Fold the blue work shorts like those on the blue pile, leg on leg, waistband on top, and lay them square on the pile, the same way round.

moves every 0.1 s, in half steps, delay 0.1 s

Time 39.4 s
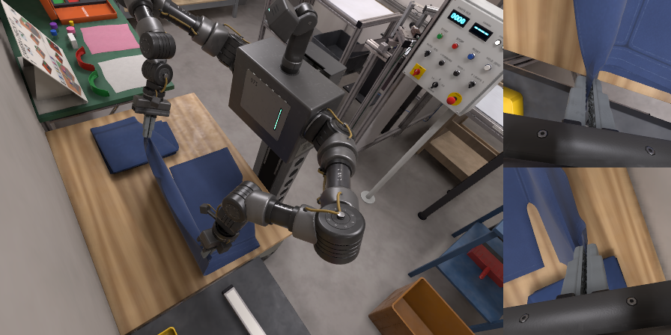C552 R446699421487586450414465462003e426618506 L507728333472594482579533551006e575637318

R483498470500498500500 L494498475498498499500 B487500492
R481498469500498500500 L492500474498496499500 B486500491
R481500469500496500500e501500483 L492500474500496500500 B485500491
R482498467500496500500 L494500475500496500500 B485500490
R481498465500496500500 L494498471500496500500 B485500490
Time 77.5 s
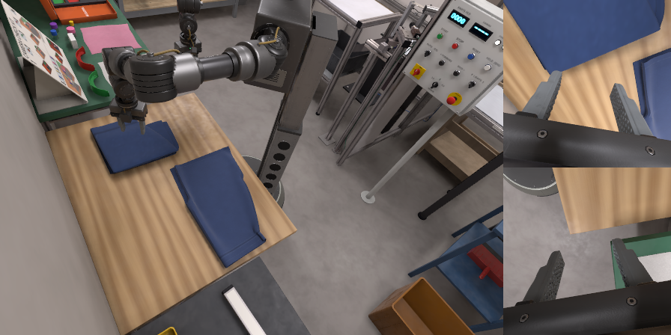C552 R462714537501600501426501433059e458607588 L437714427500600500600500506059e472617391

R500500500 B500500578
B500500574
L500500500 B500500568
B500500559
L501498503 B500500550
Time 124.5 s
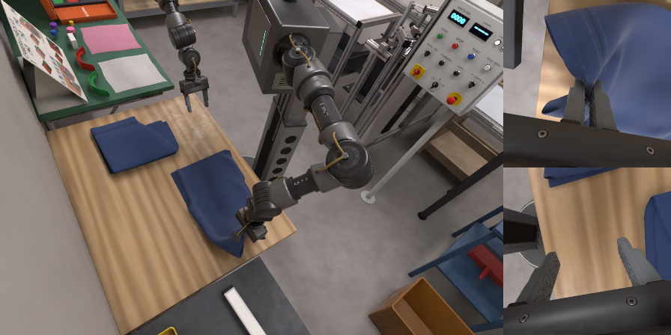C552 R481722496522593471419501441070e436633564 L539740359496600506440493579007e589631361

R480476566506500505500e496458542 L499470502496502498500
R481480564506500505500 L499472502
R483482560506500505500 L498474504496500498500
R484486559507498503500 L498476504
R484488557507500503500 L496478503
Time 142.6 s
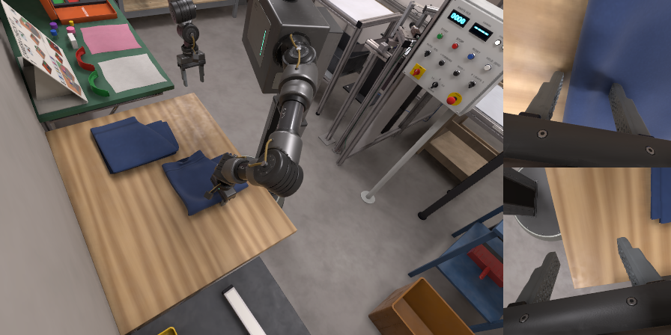C552 R474715521516597480419501441070e435621583 L515761405493599509441488580056e546648361

hold
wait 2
L499504502500500500497
L498504504500500500494
hold
L498504504500500500496
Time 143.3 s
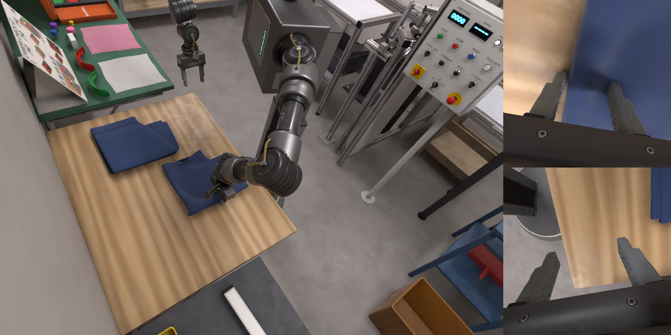C552 R474715521516597480419501441070e435621583 L514761405493599510441488580050e545649361

L499504502502500501500
L499504502502500501497
L499504502
L499504502500500500497
L498504504
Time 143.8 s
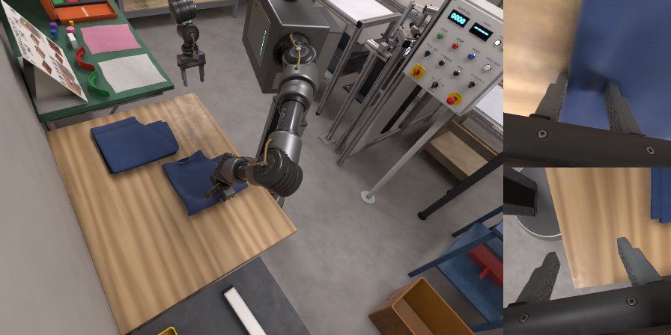C552 R474715521516597480419501441070e435621583 L514761406491599511441486580042e546649361

L499504502502500501496
L498504504
L499504502502500501496
L498504504502500501500
L499504502502500501496
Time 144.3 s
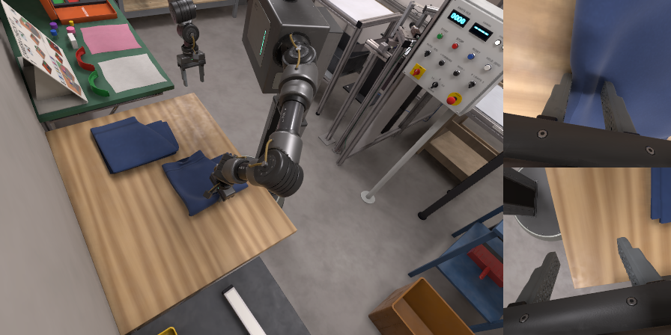C552 R474715521516597480419501441070e435621583 L513761407490599513442484579035e547649361

L498504504502500501500
L499504502502500501496
L498504504504500502500
L499506502504500502495
L498506504503500504500
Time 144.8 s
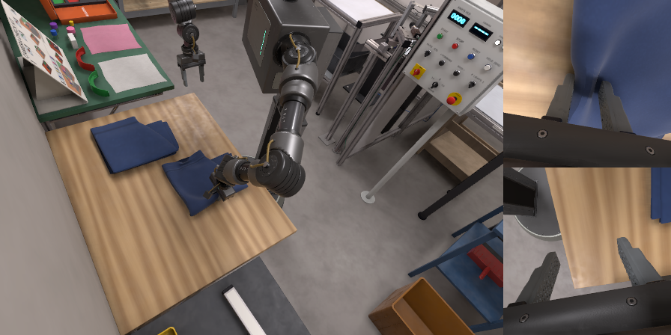C552 R474715521516597480419501441070e435621583 L512761408488598516442480579027e548649360

L499506502503500504500
hold
hold
hold
L499504502502500501496
L498504504504500502492
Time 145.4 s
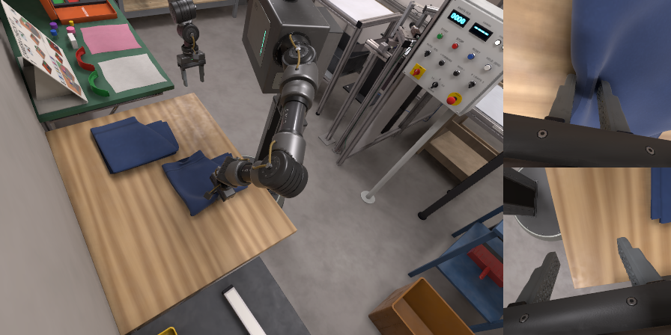C552 R474715521516597480419501441070e435621583 L512761408486597518442478579026e550649360

L498504504
L498506504502500501492
L497504505
L497504507500500500492
hold
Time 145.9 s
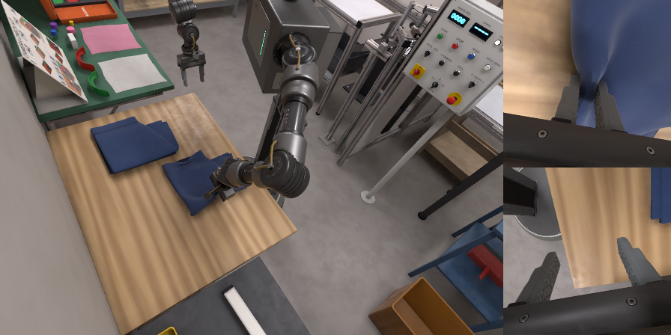C552 R474715521516597480419501441070e435621583 L511760409485597520443475578016e550649360

hold
L502508501499502497500
L502508501499502497493
hold
hold
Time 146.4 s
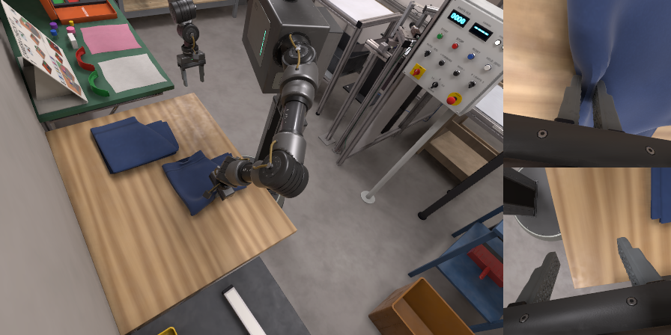C552 R474715521516597480419501441070e435621583 L511760409485597519443476578014e550649360

hold
L502496501499500497494
L501482503
L498472504
L497464507498500499492
L494460508
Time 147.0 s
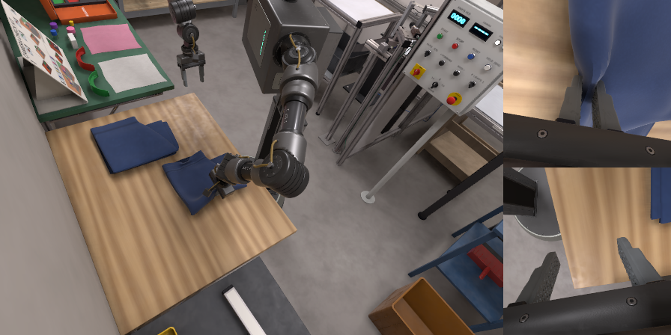C552 R474715521516597480419501441070e435621583 L511755410486597519443477579012e550646359

L494458508498500499500
L491458509
L490458511499500497500
L487458514497500496500
L485456517
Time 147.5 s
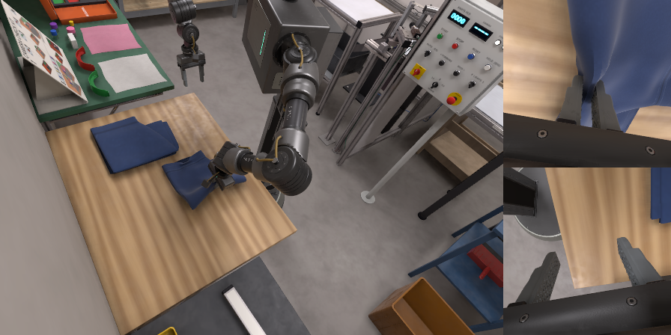C552 R474715521516597480419501441070e435621583 L509745412487598517442478579012e549642359

L484454521496500498500
L483454523496500498500
L479454526497500496500
L477454527497500496500
L476452528495500496500
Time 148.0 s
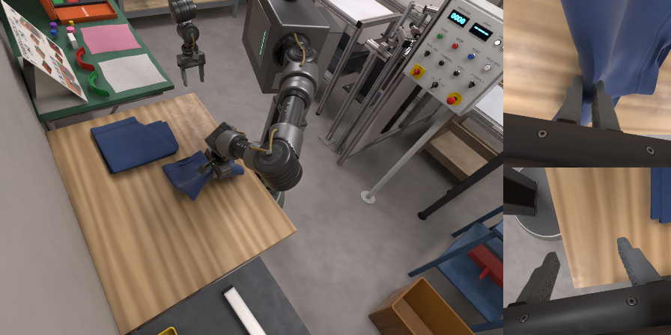C552 R474715521516597480419501441070e435621583 L504734417489598515442481579012e540638360

L475454530e432466519
L472452531495500497500e428466522
L472452531495500496500e430464522
L472454531495500496500e433468526
L472454531e438462528
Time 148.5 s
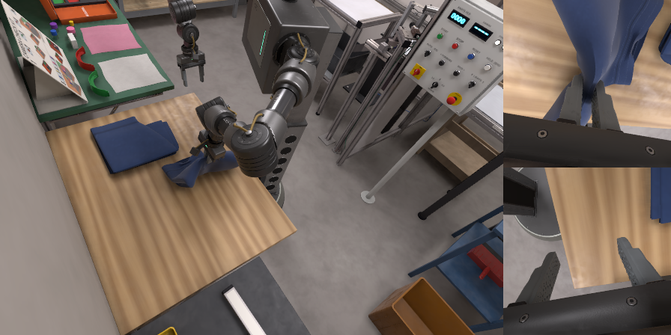C552 R474715521516597480419501441070e435621583 L497721426492599511442486580012e523629366

L473452529496500498500
L471452528495500496500
L469452529495500496500
L467454529
L467456529496500498500
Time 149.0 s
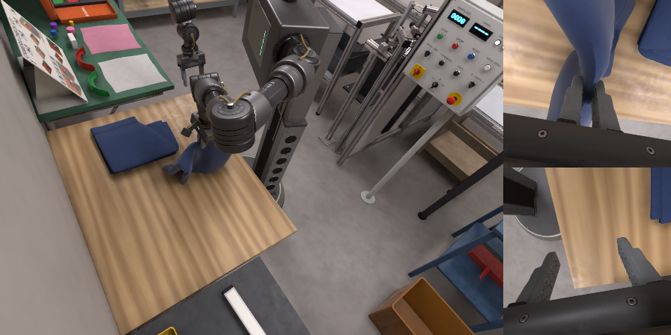C552 R474715521516597480419501441070e435621583 L489709433494599508441490580012e510619373

L468456527495500497500
L466458526495500496500
L466460526497500496500
L466464526497500496500
L467466524496500498500
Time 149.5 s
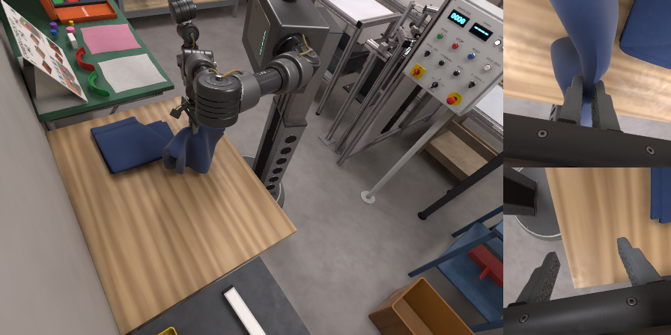C552 R474715521516597480419501441070e435621583 L481700439496600505441494581012e501610382

L465470523e475464535
L463472522498500499500e478462534
L462474520e481458535
L461476517e485462533
L463478513e487476527
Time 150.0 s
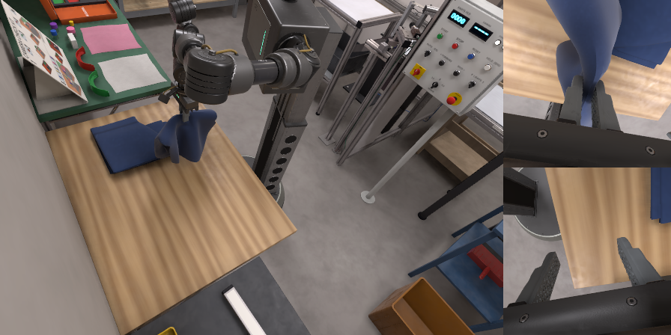C552 R474715521516597480419501441070e435621583 L471693445498600504441496581012e495601391

L463480513498500499500
L465480513
L466482511
L466484511
L471488511
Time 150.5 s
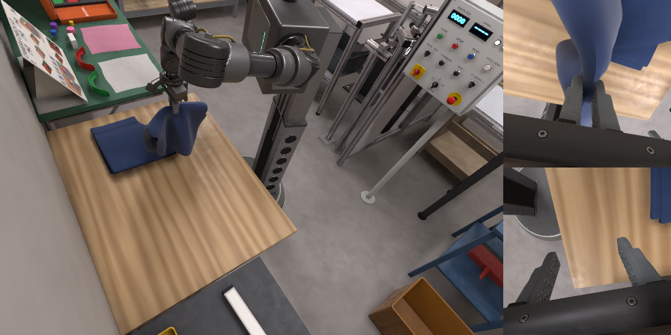C552 R474715521516597480419501441070e435621583 L462689448498600503441496581012e492598396

L481492507
hold
hold
hold
hold
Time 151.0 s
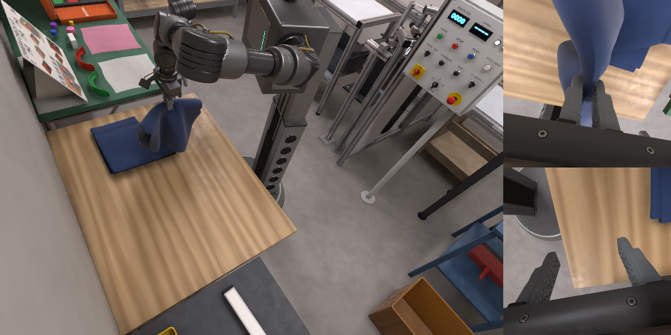C552 R474715521516597480419501441070e435621583 L460688449498600503441496581012e491598398

hold
hold
hold
hold
hold
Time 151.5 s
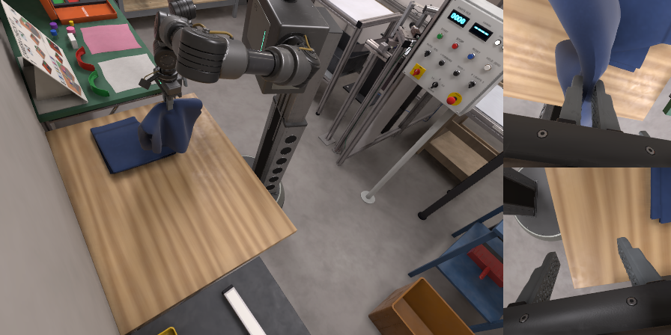C552 R474715521516597480419501441070e435621583 L460688449498600503441496581012e491598398

hold
hold
hold
hold
hold
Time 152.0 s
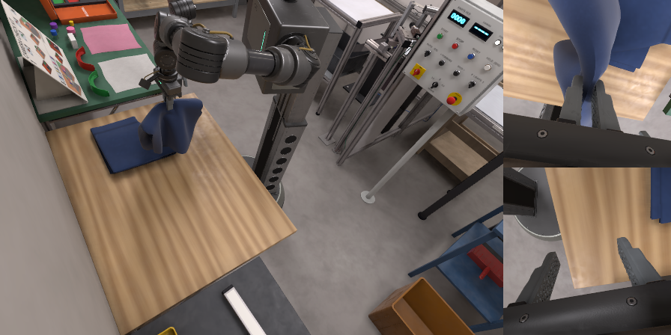C552 R474715521516597480419501441070e435621583 L460688449498600503441496581012e491598398

hold
hold
hold
hold
hold
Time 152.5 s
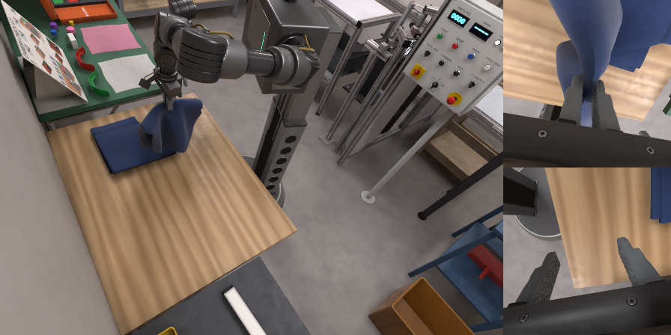C552 R474715521516597480419501441070e435621583 L460688449498600503441496581012e491598398

hold
hold
hold
hold
hold
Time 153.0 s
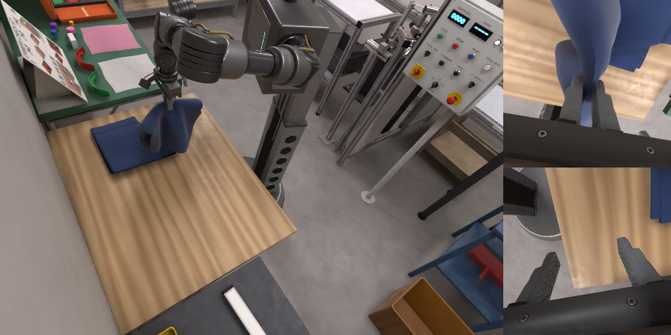C552 R474715521516597480419501441070e435621583 L460688449498600503441496581012e491598398

hold
hold
hold
hold
hold
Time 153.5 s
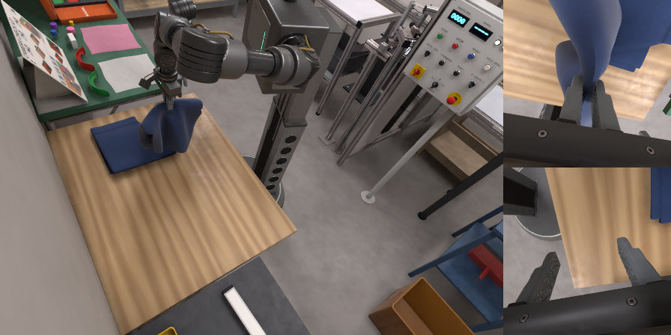C552 R474715521516597480419501441070e435621583 L460688449498600503441496581012e491598398

hold
hold
R503496499494504499503
R503492499486508496504
R503490499482510496500
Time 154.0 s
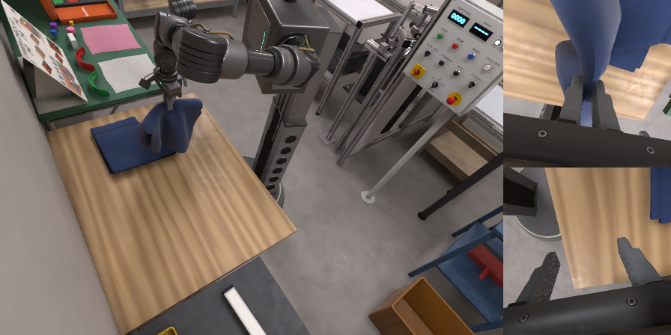C552 R474715520516596477418500443072e435622586 L460688449498600503441496581012e491598398

R501490498480510495503
R504490497480512495500
R504488497478514494503
R503486495476514495500
R504486495474514494503
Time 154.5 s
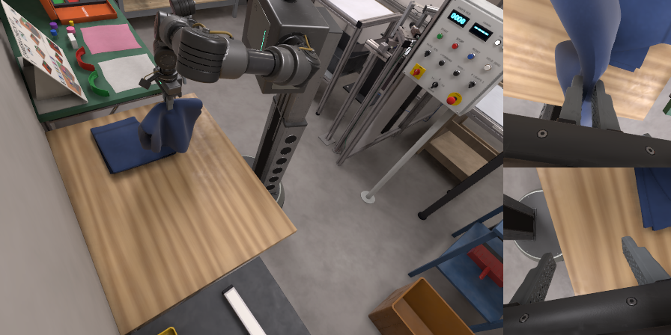C552 R474711519516589457412493453080e438629602 L460688449498600503441496581012e491598398

R504486497472516494500e526534576
R504484497472516494503
R502482496472516494500
R502482496470516493504
R504482497470518493500
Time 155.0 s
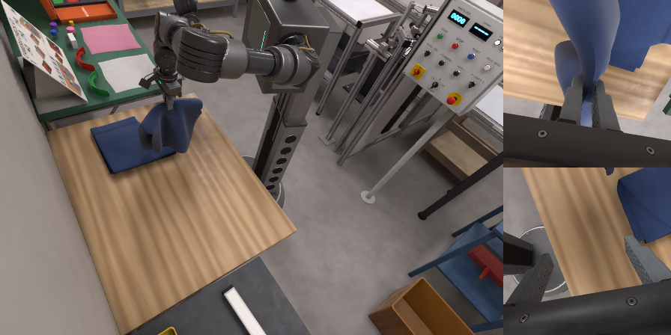C552 R475707518513575435406489468090e445638621 L460688449498600503441496581012e491598398

R504482497470518493503
R502480496469518495500
R501480498468518494504
R503480499468518492500
R501480498470516493503
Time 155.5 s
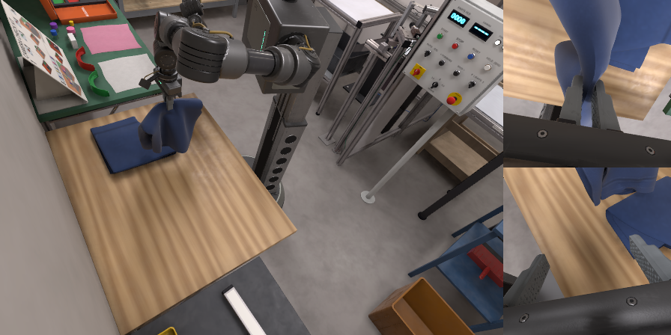C552 R475703518506556418402488485097e458650637 L460688449498600503441496581012e491598398

R501480498472516494500
R500482500472516494503
R502482501472516494500
R500482500473516496503
R500482500474516494500
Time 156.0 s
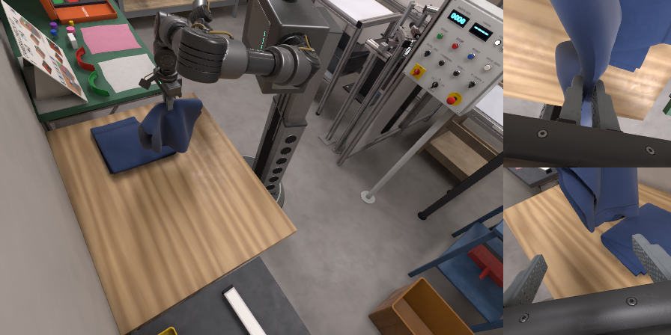C552 R475698518495533406400493503106e469659644 L460688449498600503441496581012e491598398

R500484500476514495500
R499486502478512496500e522526506
R499488502480512495504
R500488500480512495500
R502488501482510496500
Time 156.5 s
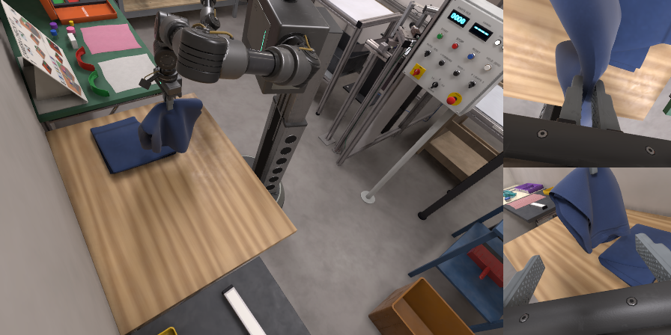C552 R475694518485515402401499515110e475666646 L460688449498600503441496581012e491598398

hold
R502496501496502500500
hold
hold
B501500499
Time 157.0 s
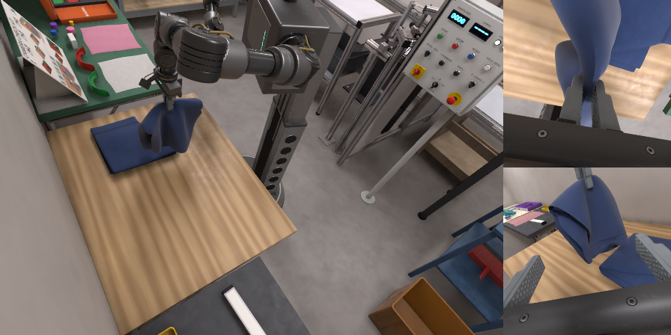C552 R475693518483510402402500517110e477668646 L460688449498600503441496581012e491598398

R500500500 B504500490
B511500474
B520499456
L494500504 B526499443
B529498436
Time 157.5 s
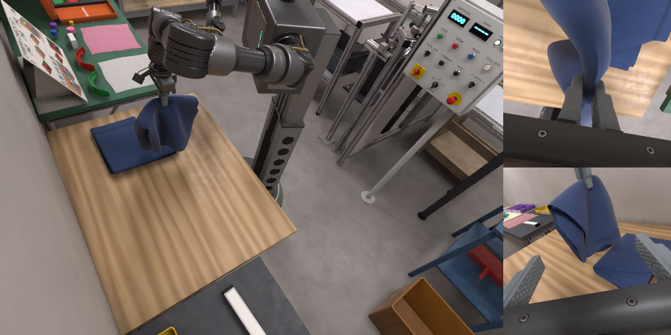C552 R469693526472510405404500528110e484668653 L446688459498600503450496587012e471598405

R498502504 L496498505498502499500 B530498435
B528498440
B522499453
B515499468
L504498495 B506500485
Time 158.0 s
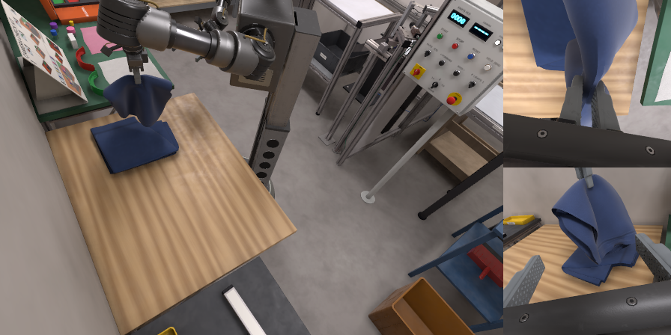C552 R459694542455510411411500545110e499668664 L424688481499600503468497595012e438597424

R503498495 L505498494
hold
hold
L499498502500500500500
hold
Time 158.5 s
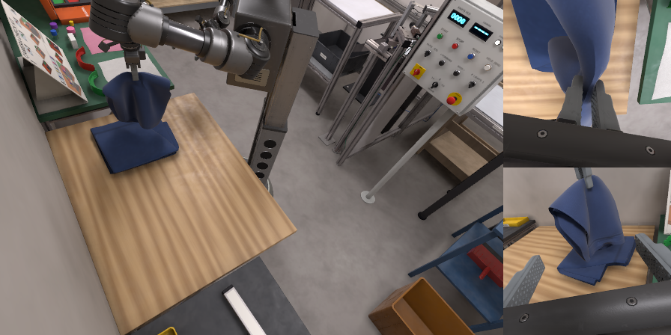C552 R459693543454510412412500547110e499669664 L423688482499600503469497595012e437597424

hold
hold
hold
hold
hold
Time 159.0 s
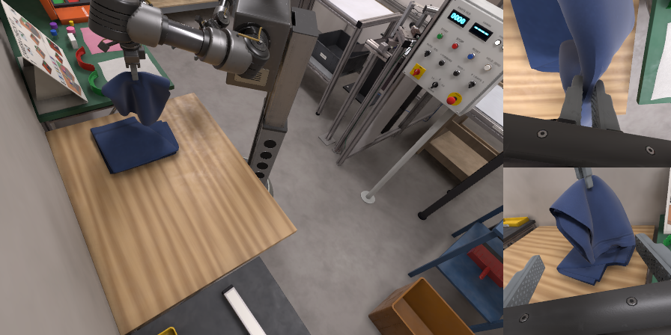C552 R459693543454510412412500547110e499669664 L423688482499600503469497595012e437597424

hold
L493498510502498501500
L485498517502496501500
L479498521502494501500
L476498524504492502500
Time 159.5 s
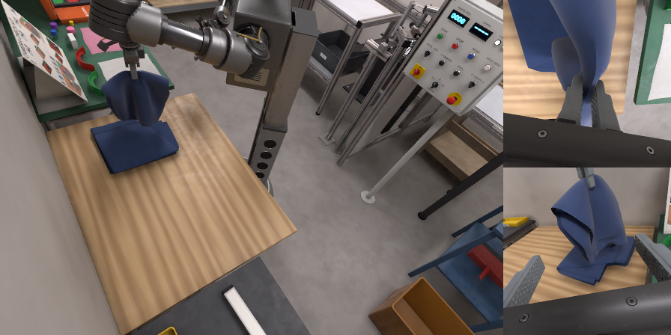C552 R459693543454510412412500547110e499669664 L421688485499600504466496594012e436598426

L473498525505492503500
L471498524503492504500
L469498523503490504500
L468498525505490503500
L467498524505490503500
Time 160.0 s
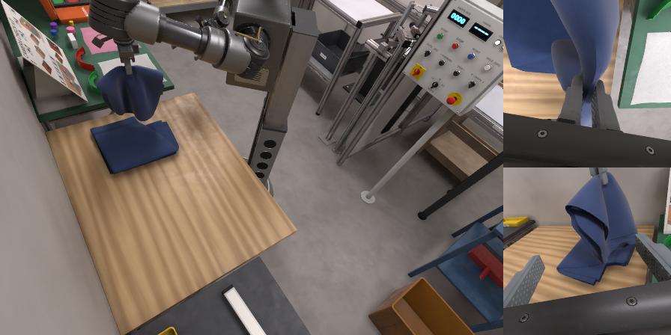C552 R459693543454510412412500547110e499669664 L413688491496600507458492590012e434600431

L464498521505490503500
L462498520505490503500
L463498518505488503500
L466496517505488504500
L466498515505490504500
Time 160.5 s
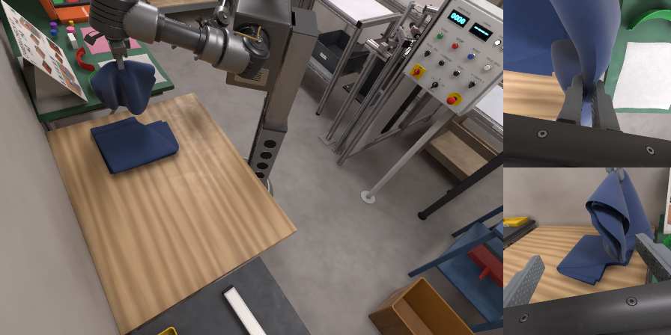C552 R459693543454510412412500547110e499669664 L405688496494599511451488586012e433602435

L468500512504492502500
L468504507502492501500
L469508505499492502500
L470510503499492502500
L473510501500494500500
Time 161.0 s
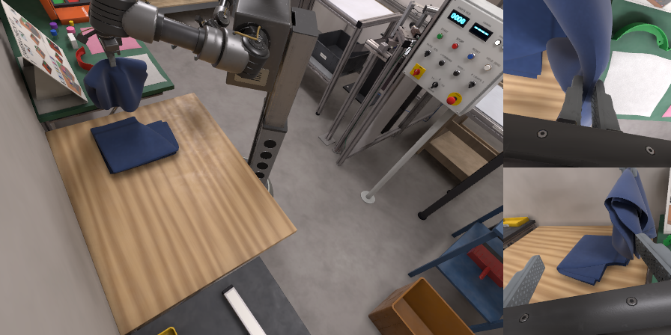C552 R459693543454510412412500547110e499669664 L396689498492599511444486582012e431604439

L477508498500494500500
L486506498
hold
hold
hold
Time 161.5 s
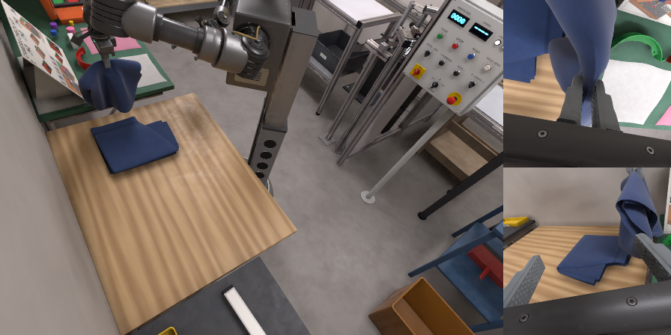C552 R459693543454510412412500547110e499669664 L392691498492599511442486581012e431606441

L502496501502498501500
hold
hold
hold
hold
